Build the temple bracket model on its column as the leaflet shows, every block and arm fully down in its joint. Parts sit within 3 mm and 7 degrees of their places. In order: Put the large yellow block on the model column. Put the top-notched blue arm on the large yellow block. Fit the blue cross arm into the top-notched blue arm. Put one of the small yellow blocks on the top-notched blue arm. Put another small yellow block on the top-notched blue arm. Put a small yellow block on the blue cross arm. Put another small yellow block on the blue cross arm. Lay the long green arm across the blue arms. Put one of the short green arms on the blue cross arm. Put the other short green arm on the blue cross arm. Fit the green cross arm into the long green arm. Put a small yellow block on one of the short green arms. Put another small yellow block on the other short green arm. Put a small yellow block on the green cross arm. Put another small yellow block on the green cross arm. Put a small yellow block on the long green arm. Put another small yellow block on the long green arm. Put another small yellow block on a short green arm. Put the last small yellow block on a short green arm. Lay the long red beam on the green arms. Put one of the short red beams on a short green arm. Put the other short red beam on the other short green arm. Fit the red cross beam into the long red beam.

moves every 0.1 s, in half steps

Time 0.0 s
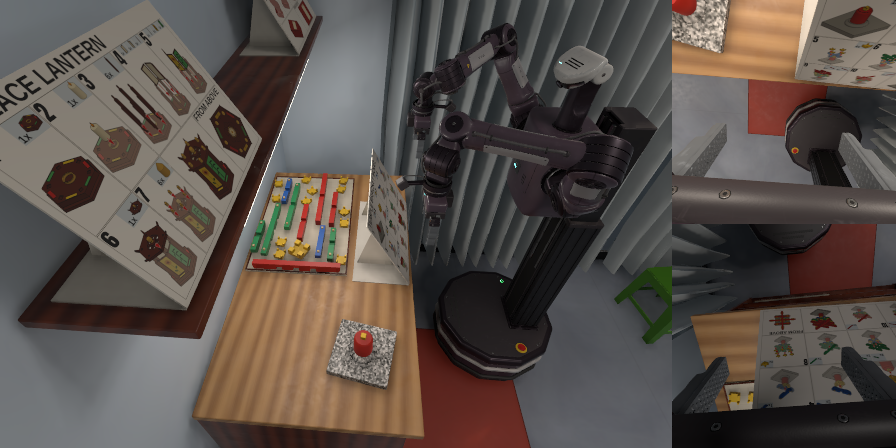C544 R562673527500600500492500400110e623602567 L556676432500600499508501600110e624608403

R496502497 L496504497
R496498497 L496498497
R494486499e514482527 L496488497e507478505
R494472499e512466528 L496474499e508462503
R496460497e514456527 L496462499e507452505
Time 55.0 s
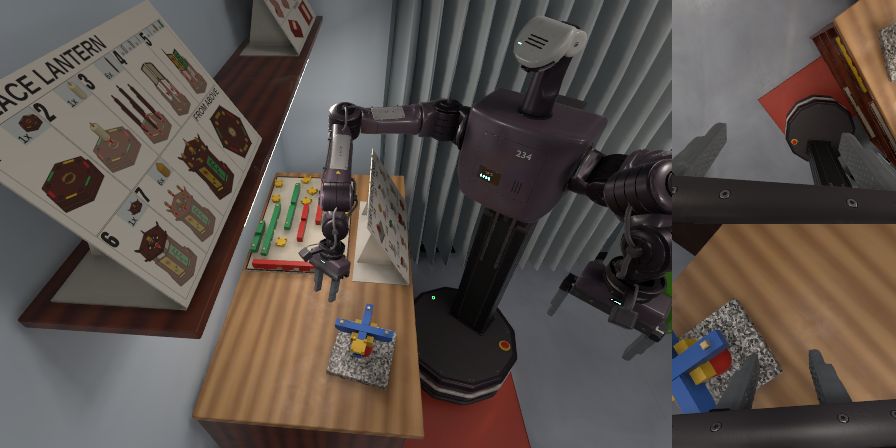C544 R483712404484594469431512572048e501630491 L604646336500600499428501570110e669578370

R445528591504534489500
R447528592506532489500
R447528592506532489500
R447528590506532489500
R447528590508534490500
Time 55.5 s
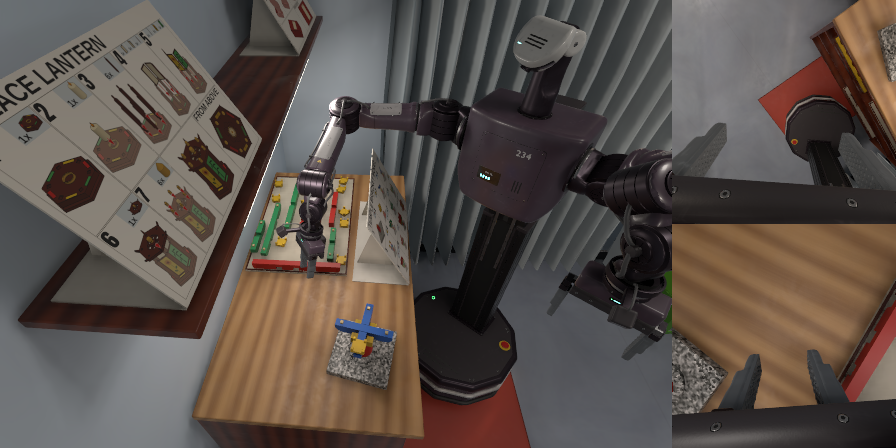C544 R468719431485596478459515590045e501633508 L604645336500600499428501570110e669578370

R449528591508534490500
R449526593508532490500e510498554
R447526592508532488500
R447528590508532488500
R449528593510532489500
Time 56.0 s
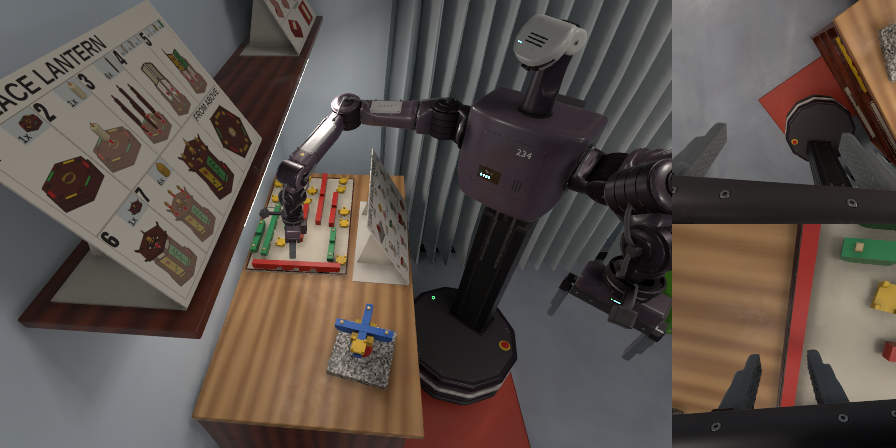C544 R454726458491599489491510599045e503634516 L604646336500600499428501570110e669578370

R451526593512532489500
R452526589512530489500
R456526583510528489500
R460524571509524490500
R471524551506516496500
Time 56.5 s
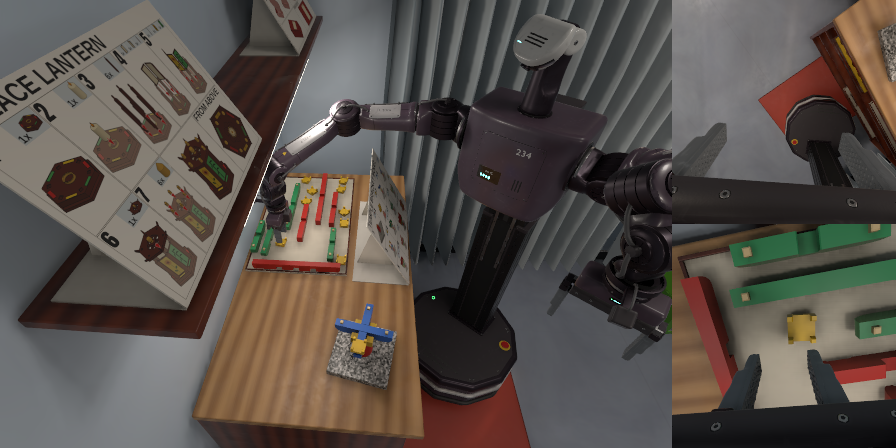C544 R441733481500600499518501598045e502638512 L604646336500600499428501570110e669578370

R481520534504508499500
R489518522
R493516508
R497514501500500500500
R501510498
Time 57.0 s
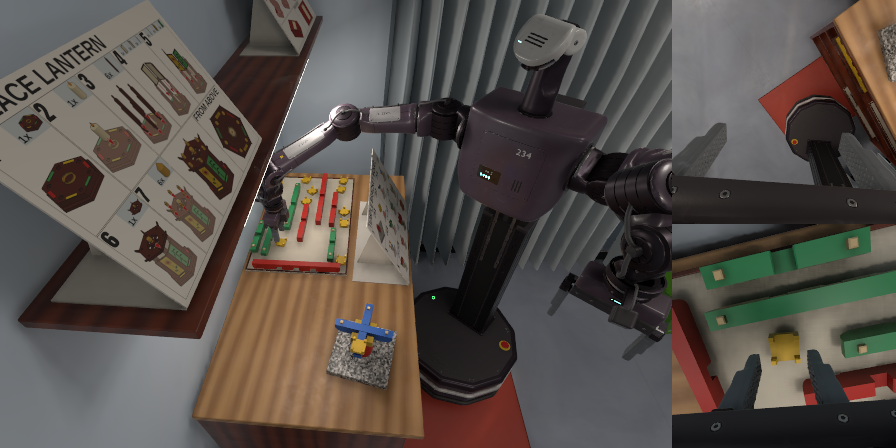C544 R439737486500600500520500598045e502640510 L604646336500600499428501570110e669578370

R501506496
hold
R501502498
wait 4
R503500499
hold
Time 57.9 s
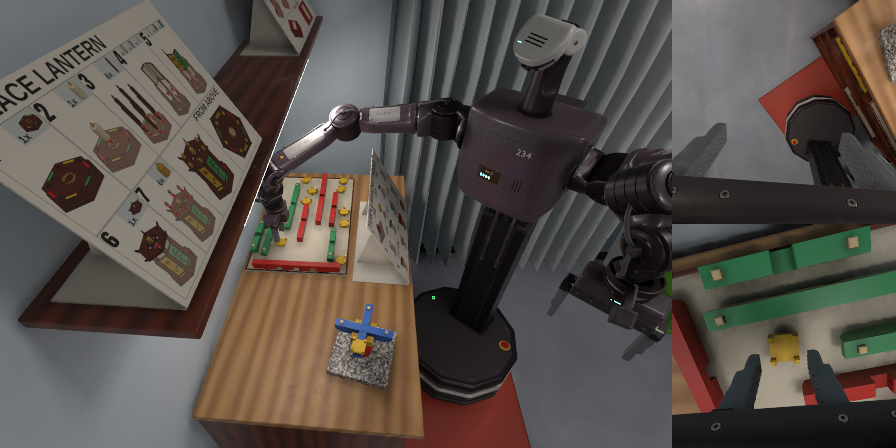C544 R439737486500600500520500598045e502640510 L604646336500600499428501570110e669578370

hold
hold
R501512496
R503522497
R503528497
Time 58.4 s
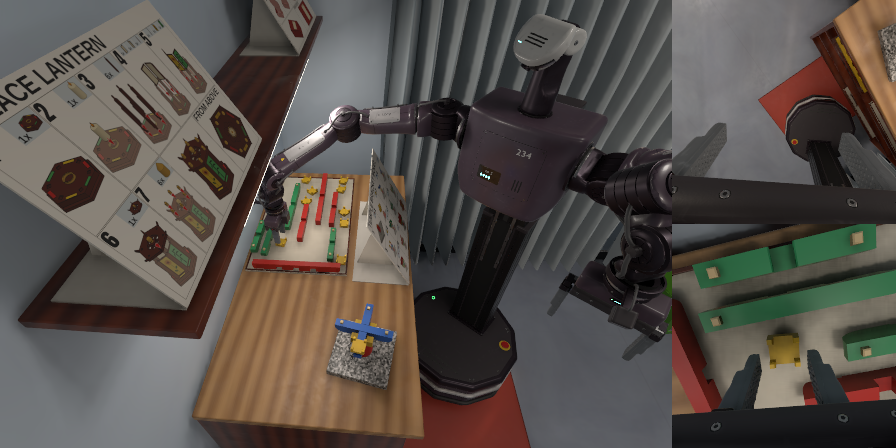C544 R439740486500600500520500598045e502641510 L604646336500600499428501570110e669578370

R501532498
R501532498
R501532496500500500460
R501522496500500500460
R501514498500500500460
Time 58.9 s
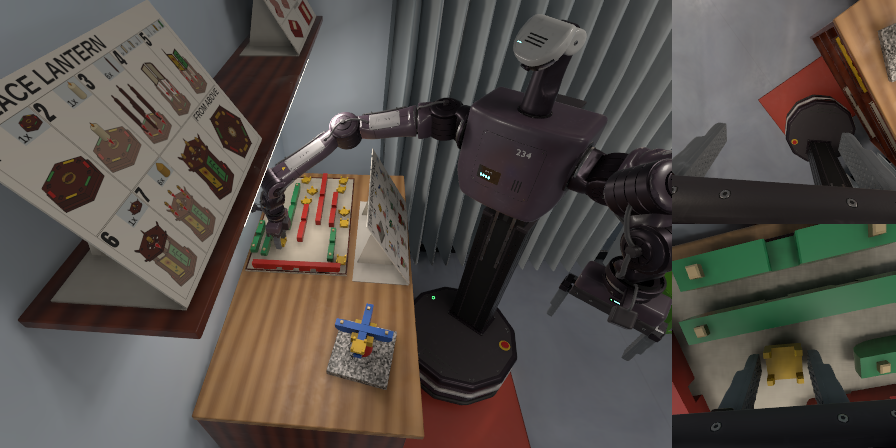C544 R439747486500600500520500598045e502645506 L604646336500600499428501570110e669578370

hold
hold
R501502498502500501467
hold
hold
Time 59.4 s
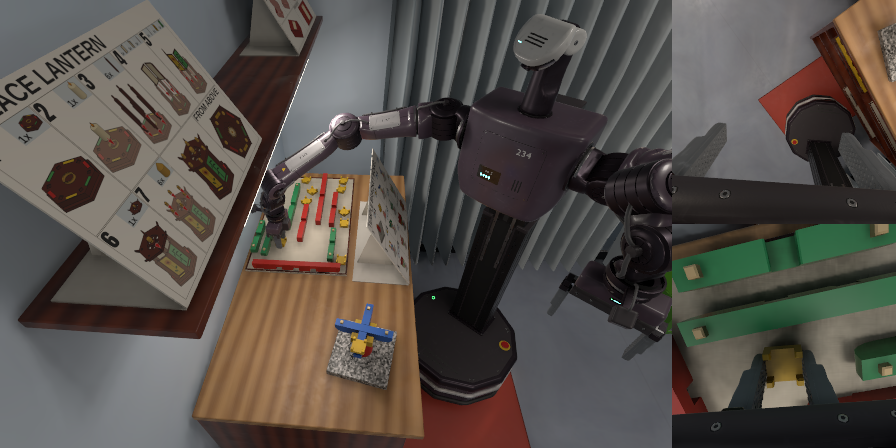C544 R439747486500600500520500598033e502646506 L604646336500600499428501570110e669578370

hold
R503484499
R503464497
R504440493
R511426487e499454535
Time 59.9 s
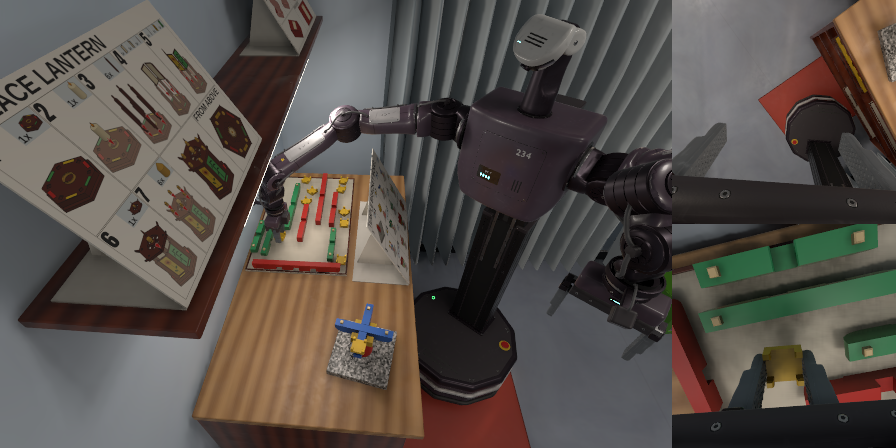C544 R439737485499600500520500598033e502641510 L604646336500600499428501570110e669578370

R532438460e505464537
R556460430501502498500e508480532
R565470416
R566474414501502498500
R566476414
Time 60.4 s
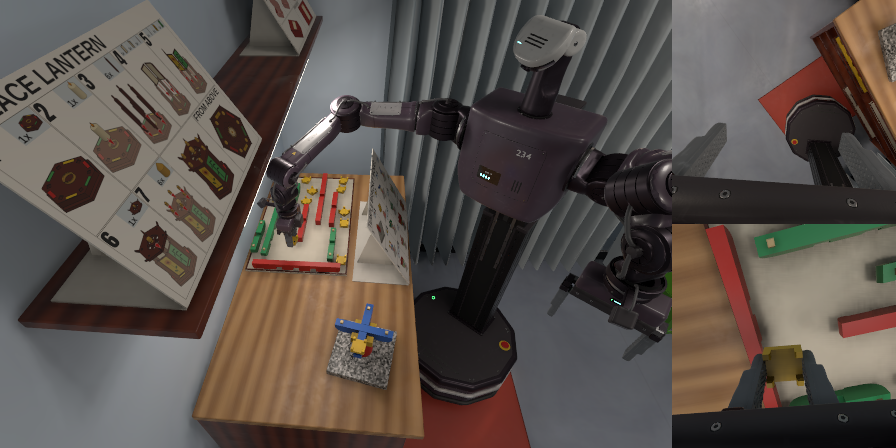C544 R455726466500600501521500598033e502635514 L604646335500600499428501570110e669578370

R565476416500502500500e500484500 Le501490511
R565474416e499470491 Le499490510
R568476415e498462480
R568476415501502498500e499464479
R566476414e500468475
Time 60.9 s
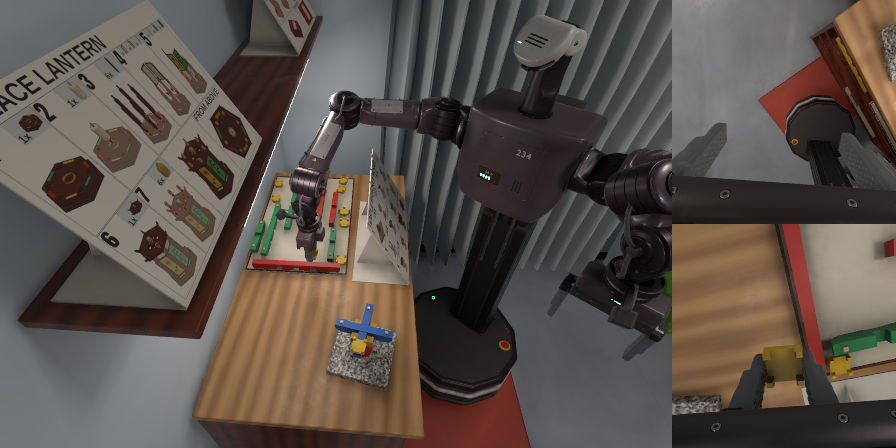C544 R474718443500600500523500597033e501627504 L604646336500600499428501570110e669578370

R565476416501502498500e501472471
R565474416e503470465
R565474416500502500500e505468464
R565476416e507472465
R566476414e510472461
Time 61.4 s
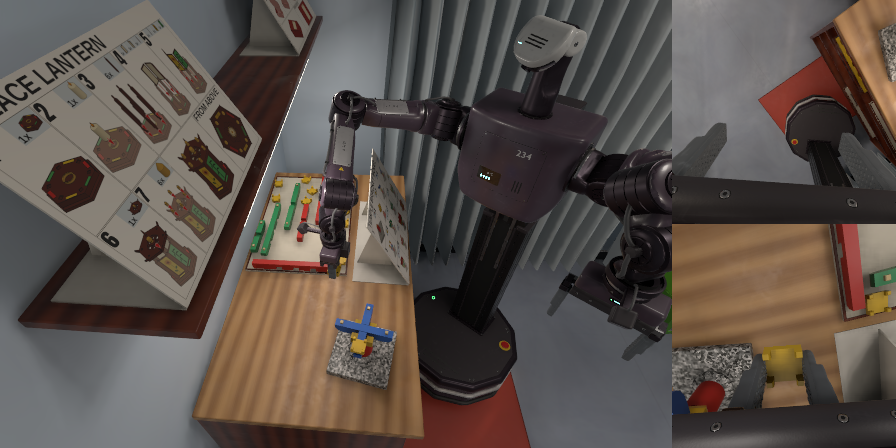C544 R493711420500600500524500597033e503620487 L604646336500600499428501570110e669578370

R564476414500502500500e515470454
R563476415e517476455
R563478417499502497500e521474456
R559486422e524472459
R551496433
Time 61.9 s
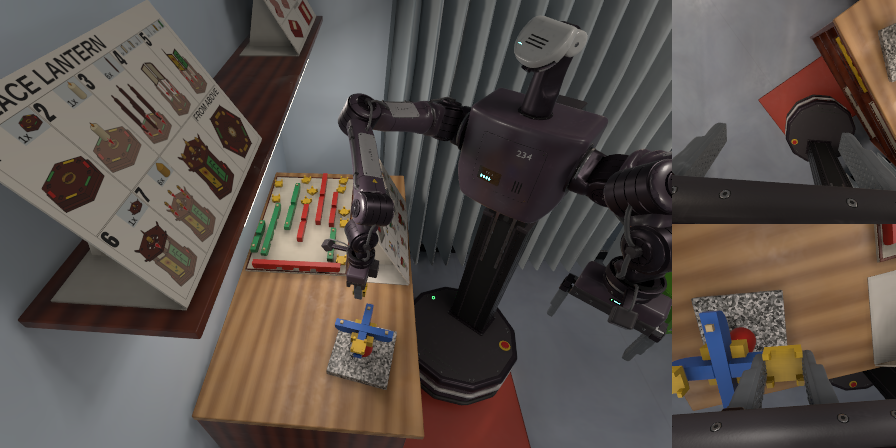C544 R511704399501600500526500597033e510613466 L604646336500600499428501570110e669578370

R537510451500500500500
R521522467
R508524482
R503522490
R499518496
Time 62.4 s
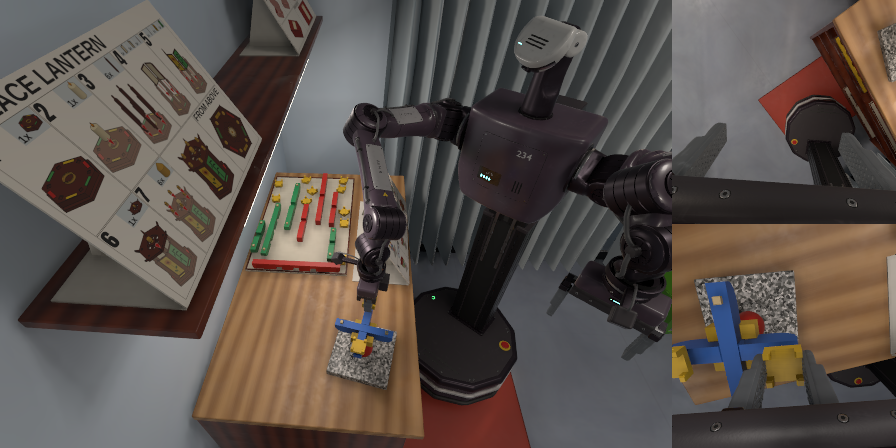C544 R515709393501600500526500597033e514616459 L603645336500600499428501570110e668578370

R499512496
hold
hold
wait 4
R496504494
hold
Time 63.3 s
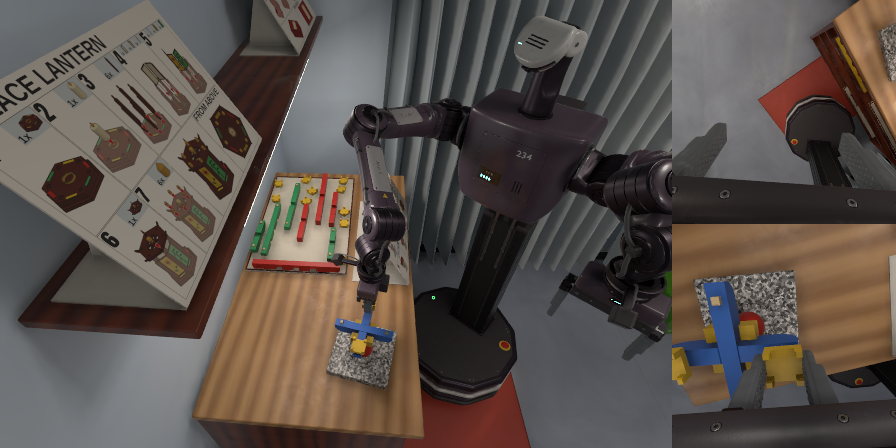C544 R515710393500600500526500597033e514617459 L604646336500600499428501570110e668578370

hold
hold
R499510496502500501500
R499516496
R499518496
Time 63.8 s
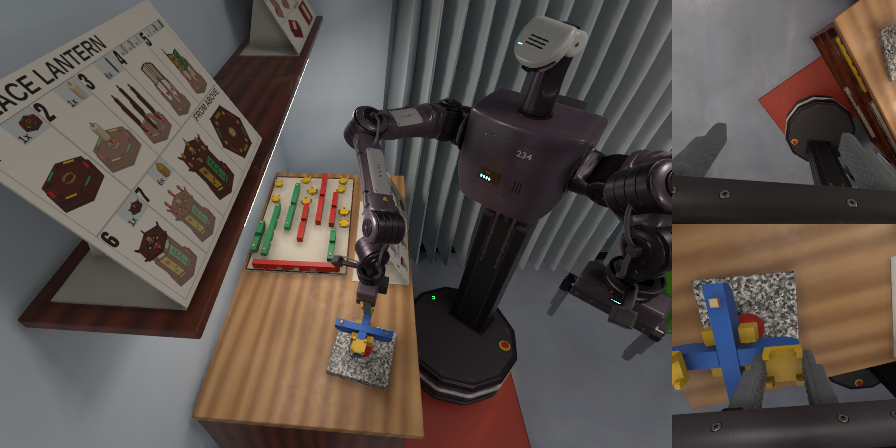C544 R515711393500600500526500597033e514618458 L604646336500600499428501570110e668578370

R499514496
R499512497
R499510497
hold
hold
R499506496500502500517
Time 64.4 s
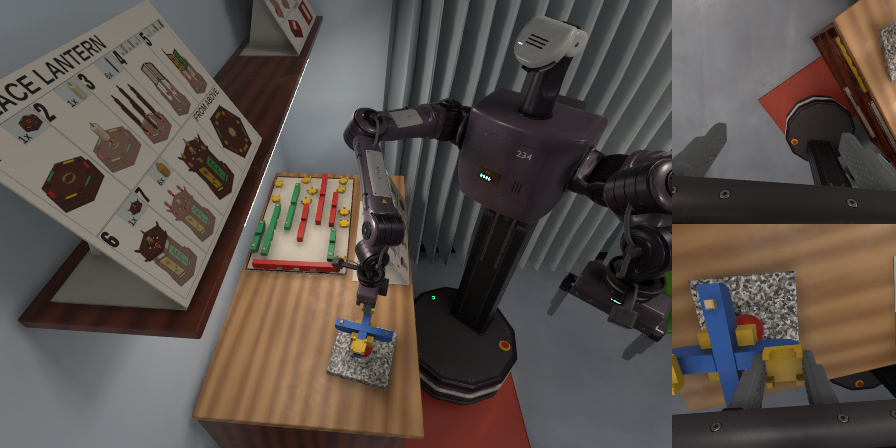C544 R515713393500600500526500597033e514619458 L604645336500600499428501570110e668578370

hold
R497504495
hold
hold
R499504496
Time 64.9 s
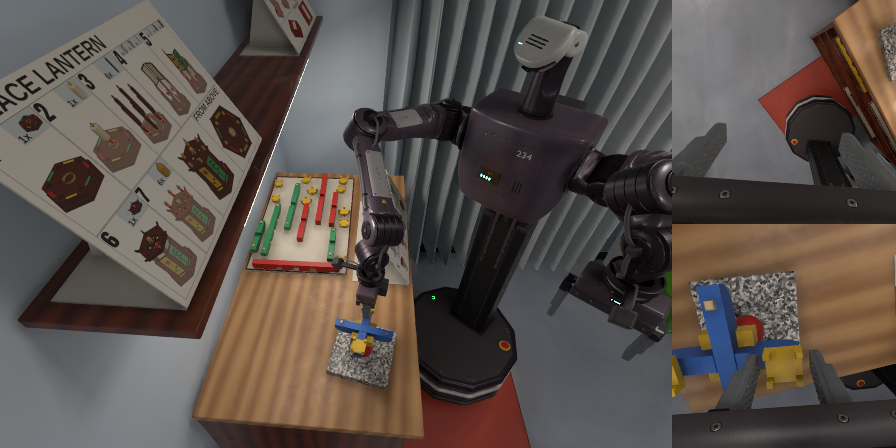C544 R515713393500600500527500596051e514619458 L604646335500600499428501570110e668578370

hold
hold
hold
R499488496
R497472497
R491466501
